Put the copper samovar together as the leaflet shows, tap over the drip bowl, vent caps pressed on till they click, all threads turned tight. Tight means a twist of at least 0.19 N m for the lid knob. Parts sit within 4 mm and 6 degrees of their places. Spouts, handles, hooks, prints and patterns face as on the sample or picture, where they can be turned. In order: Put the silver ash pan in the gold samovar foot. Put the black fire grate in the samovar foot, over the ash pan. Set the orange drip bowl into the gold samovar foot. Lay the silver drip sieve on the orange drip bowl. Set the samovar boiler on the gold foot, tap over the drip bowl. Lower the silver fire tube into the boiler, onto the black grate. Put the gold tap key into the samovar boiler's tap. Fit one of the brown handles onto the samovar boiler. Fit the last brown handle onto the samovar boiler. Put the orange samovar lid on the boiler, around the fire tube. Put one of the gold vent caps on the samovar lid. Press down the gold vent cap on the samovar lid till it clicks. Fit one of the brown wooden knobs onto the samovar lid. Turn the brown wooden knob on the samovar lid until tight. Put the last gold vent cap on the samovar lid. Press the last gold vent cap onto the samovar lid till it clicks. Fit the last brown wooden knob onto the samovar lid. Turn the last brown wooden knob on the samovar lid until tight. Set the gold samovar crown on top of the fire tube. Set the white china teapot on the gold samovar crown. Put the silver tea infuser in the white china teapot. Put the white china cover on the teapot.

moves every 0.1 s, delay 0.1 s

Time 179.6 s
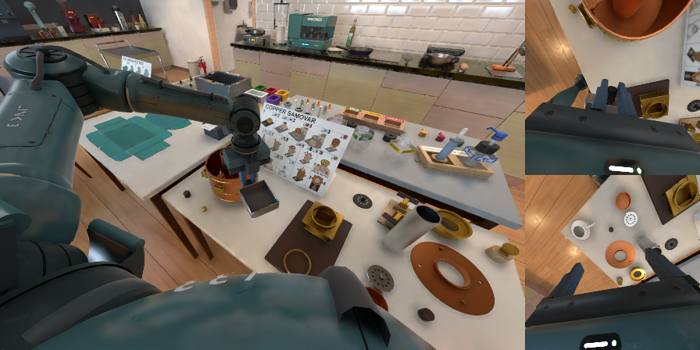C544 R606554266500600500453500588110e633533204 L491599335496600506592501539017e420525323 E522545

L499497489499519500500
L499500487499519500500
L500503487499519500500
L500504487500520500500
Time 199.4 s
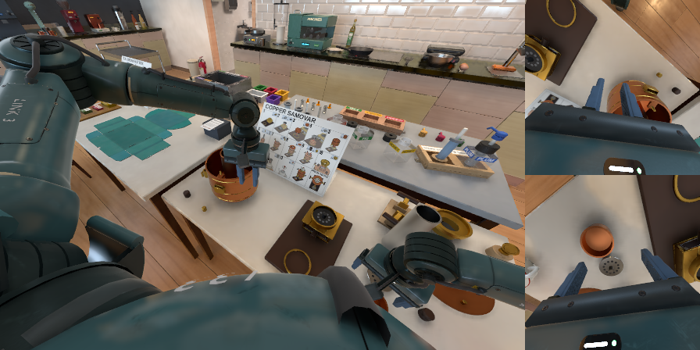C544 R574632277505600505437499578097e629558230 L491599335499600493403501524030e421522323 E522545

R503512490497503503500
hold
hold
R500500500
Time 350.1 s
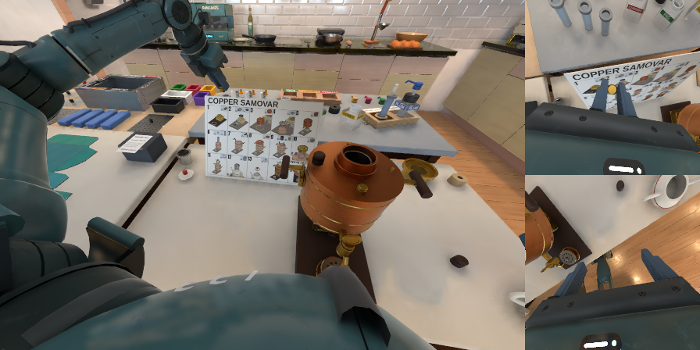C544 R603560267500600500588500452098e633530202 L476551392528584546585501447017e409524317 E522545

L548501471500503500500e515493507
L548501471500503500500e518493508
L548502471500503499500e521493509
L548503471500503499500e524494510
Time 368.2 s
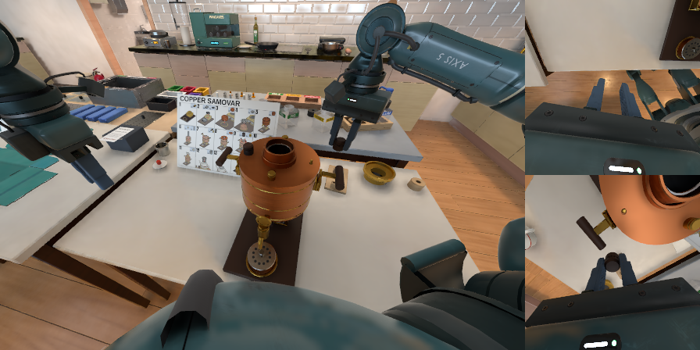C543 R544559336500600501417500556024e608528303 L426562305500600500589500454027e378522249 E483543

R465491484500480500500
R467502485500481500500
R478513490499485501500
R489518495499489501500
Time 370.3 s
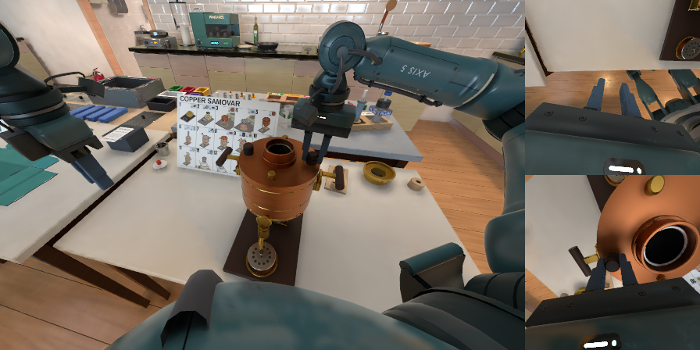C543 R530566330500600501412500547024e601528309 L426562305500600500589500454027e378522249 E483543

R500501501500555500500
R500501501500555500500e501494498
R500501501500556500500
R500501501500556500500
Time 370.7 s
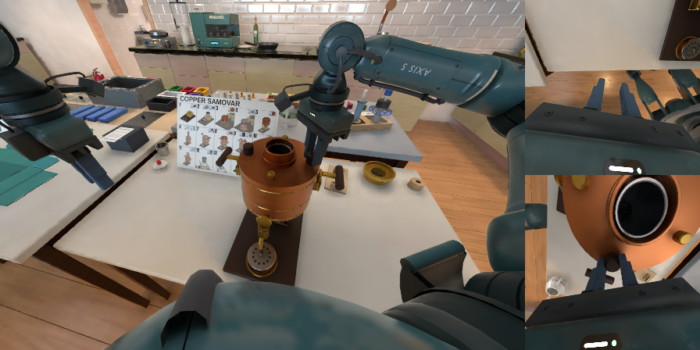C543 R530567330500600500482500598024e601526308 L426562305500600500589500454027e378522249 E483543

R500501501500555500500
R500501501500555500500e501495498
R500501501501555500500
R500501501501555500500
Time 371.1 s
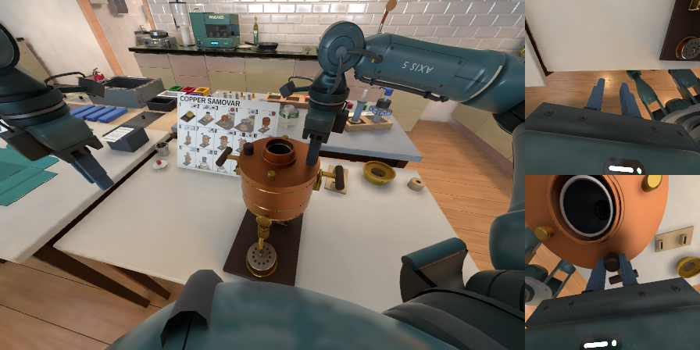C543 R530566330500600500558499582024e601524308 L426562305500600500589500454027e378522249 E483543

R500501501500555500500
R500501502501555500500e501495498
R500501502501555500500
R500501502501556500500
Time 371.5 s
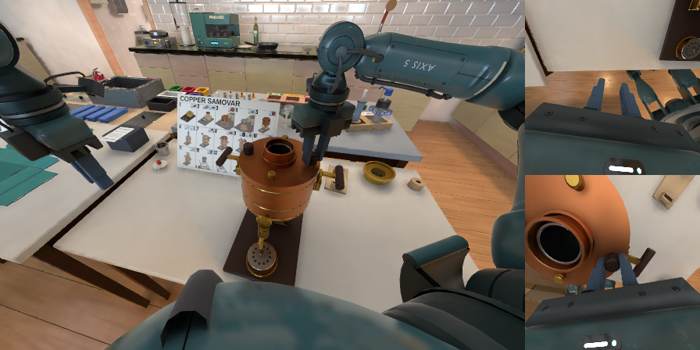C543 R530566330500600500597500525024e602523307 L426562305500600500589500454027e378522249 E483543

R500501502501555500500e500494498
R501501502501555500500
R501501502500555500500
R501501502500555500500e500494498
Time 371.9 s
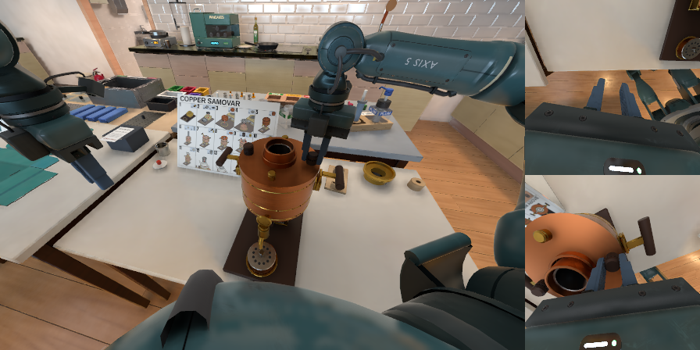C543 R530567330500600500585500448024e602521306 L426562305500600500589500454027e378522249 E483543

R501501502501555500500
R501501501501555500500
R501501501500552500500
R501501501500533500500
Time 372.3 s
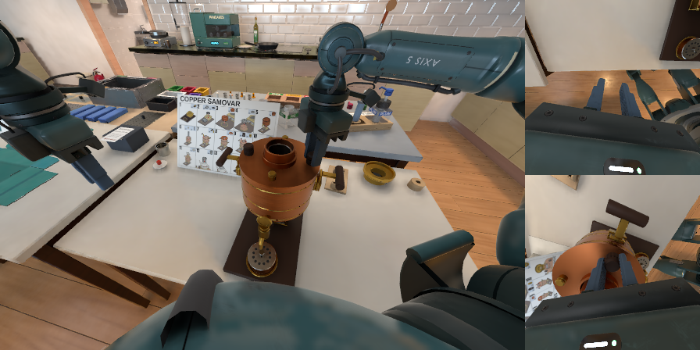C543 R530567330500600500522500403024e602519306 L426562305500600500589500454027e378522249 E483543

hold
hold
hold
R501501501500500500510
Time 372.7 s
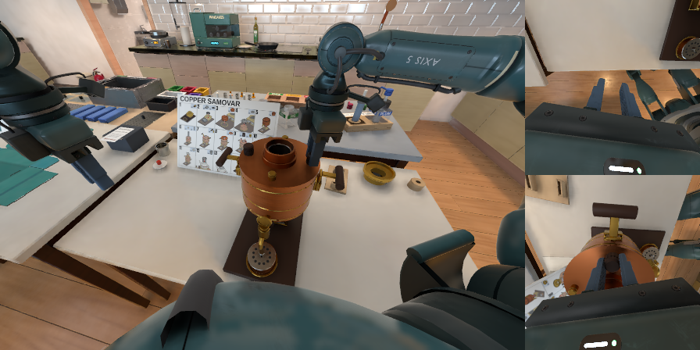C543 R530567330500600500503500400024e602519306 L426562305500600500589500454027e378522249 E483543

R501501501500500500507
hold
hold
R500499500501488500500
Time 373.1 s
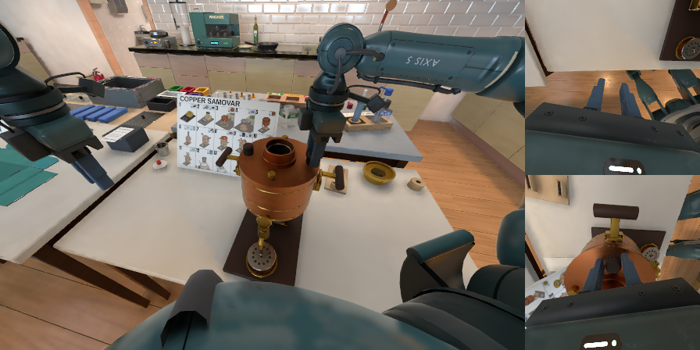C543 R530567330500600500502500400031e602519305 L426562305500600500589500454027e378522249 E483543

R500500500500466500500e500500500
R500500500500450499500
R500500500500444500500
R500500500500443500500
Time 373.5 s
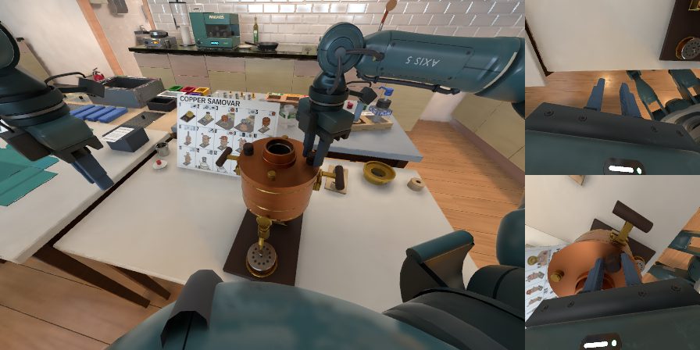C543 R530567330500600501552500415031e602519306 L426562305500600500589500454027e378522249 E483543

R500500500500444500500e500504501
R500500500500444500500
R500500500500443500500
R500500500500443500500
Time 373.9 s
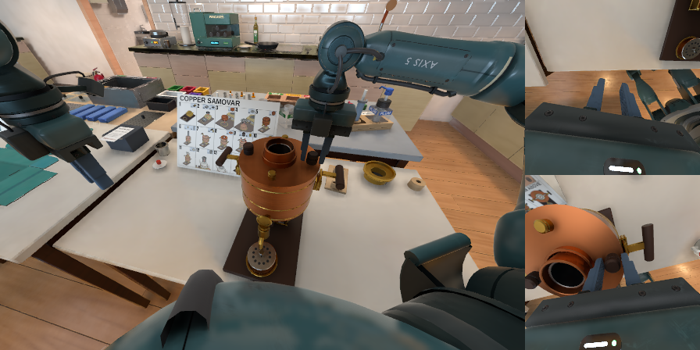C543 R531566330500600500598500481031e602521306 L426562305500600500589500454027e378522249 E483543

R500500500500444500500e500502501
R500500500500444500500
R500500500500444500500
R500501500500444500500
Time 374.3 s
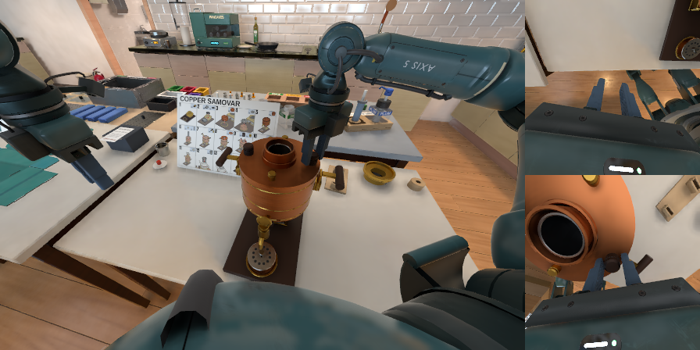C543 R530567330500600500574500567031e602524307 L426562305500600500589500454027e378522249 E483543

R500500500500444500500
R500500500500443500500e501502500
R500500500500443500500
R500500500500444500500
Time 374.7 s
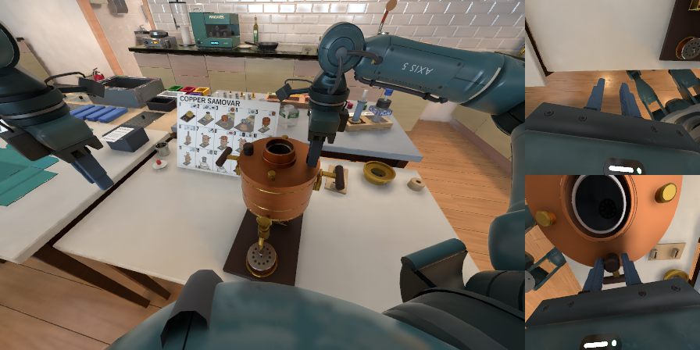C543 R530567330500600500511500599031e601525308 L426562305500600500589500454027e378522249 E483543

R500500500500444500500
R500500500500443500500
R500500500500443499500e500502501
R500500500500443499500
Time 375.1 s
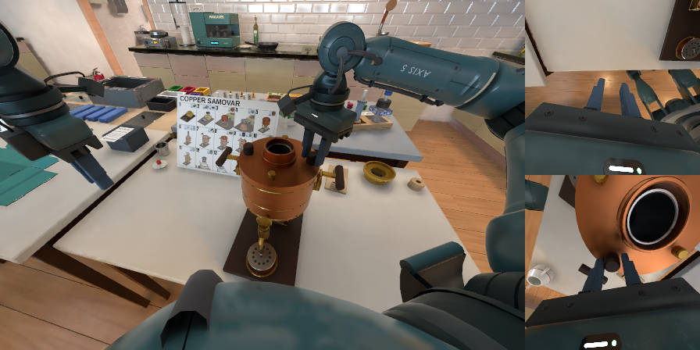C543 R531567330500600501426500568031e601528308 L426562305500600500589500454027e378522249 E483543

R500500500500444500500
R500500500500444500500
R500500500500444500500e499503501
R500500500499443499500
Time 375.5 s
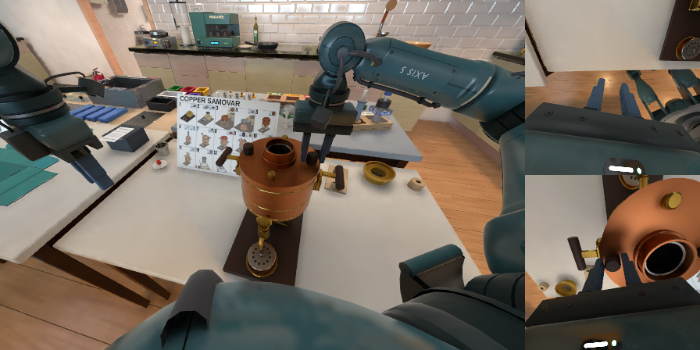C543 R530567330500600501400500502031e601529309 L426562305500600500589500454027e378522249 E483543

R500500500500444500500
R500500500500456500500e500501500
R500500500500478500500
R499500500500494500500
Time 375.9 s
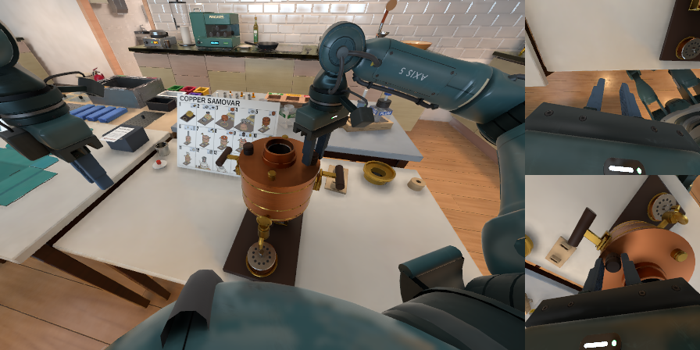C543 R531566330500600501422500438031e601530309 L426562305500600500589500454027e378522249 E483543

hold
R500500500500500500488
hold
hold
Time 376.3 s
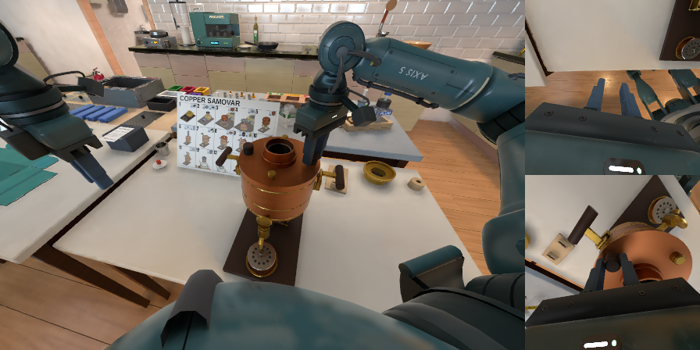C543 R530567330500600501423500436025e601530309 L426562305500600500589500454027e378522249 E483543

hold
R501500500500513500500
R501500500500535500500
R501500500500551500500
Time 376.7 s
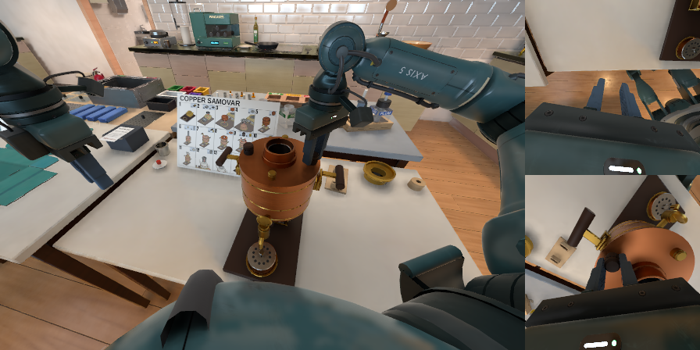C543 R530567330500600501415500447025e601530309 L426562305500600500589500454027e378522249 E483543

R500500500500556500500e501496499
R500500500500557500500
R500500500500557500500
R500500500500557500500e501494498
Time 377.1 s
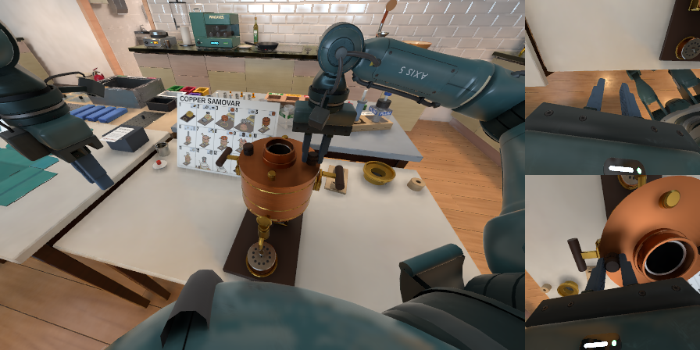C543 R530567330500600500407500536025e601529309 L426562305500600500589500454027e378522249 E483543

R500500500500557500500
R500500500501557500500
R500500500501557500500
R500500500500557501500e501493497
